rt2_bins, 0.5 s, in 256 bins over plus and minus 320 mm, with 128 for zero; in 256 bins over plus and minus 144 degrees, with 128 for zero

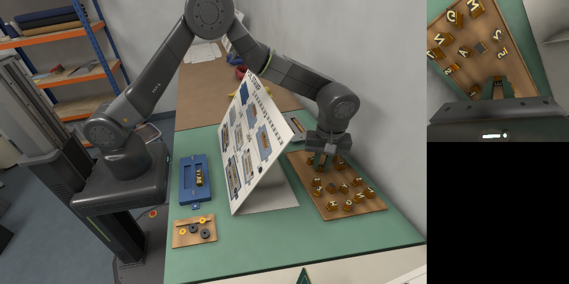R 682 -139 29, 0 0 -100, -91 42 0, 17. Base. Camera 370 -568 541, -1 78 -62, 98 -10 -14

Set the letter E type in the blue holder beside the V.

0 123 129 154 128 128 131 255 128 128 128
